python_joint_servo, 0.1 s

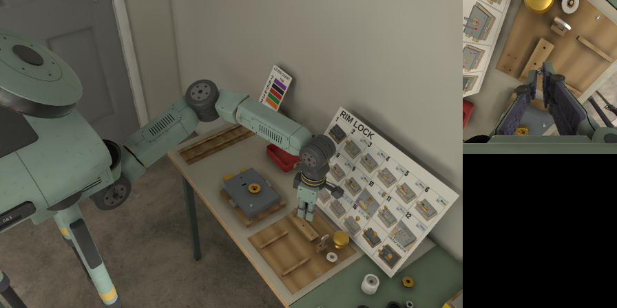R joints -3 110 92 86 70 90 -16, 648 -370 103, 0 0 -100, -91 -41 0, 8. Torso joints 545. Base. Camera 21 -814 1106, 43 55 -72, 77 -63 -1
arm.servo_j([-0.054, 1.919, 1.597, 1.494, 1.225, 1.569, -0.281])
arm.gripper.move(0.008)
torso.move(0.545)
base.move(0.000, 0.000, 0.000)

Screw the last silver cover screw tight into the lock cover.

arm.servo_j([-0.172, 1.926, 1.560, 1.607, 1.210, 1.569, -0.719])
arm.gripper.move(0.007)
